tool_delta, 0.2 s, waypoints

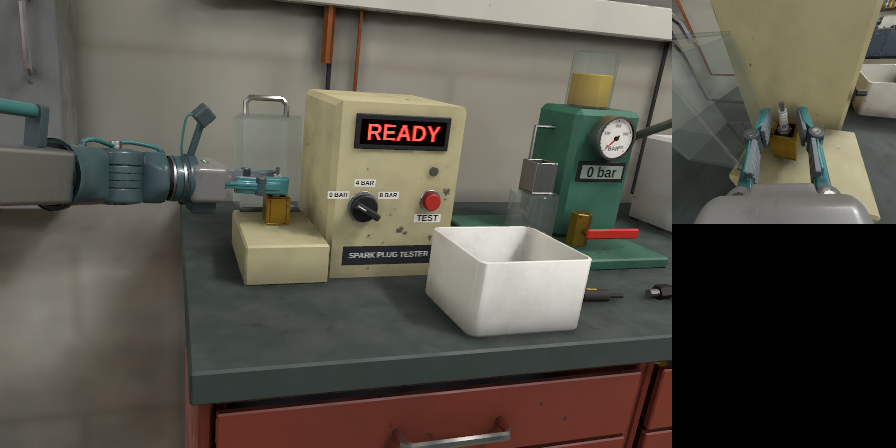R -82 195 841, 85 8 51, 51 3 -86, 33. Camera 320, 2 29 96, 100 -8 0

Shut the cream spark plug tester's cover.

R511499483500498501500
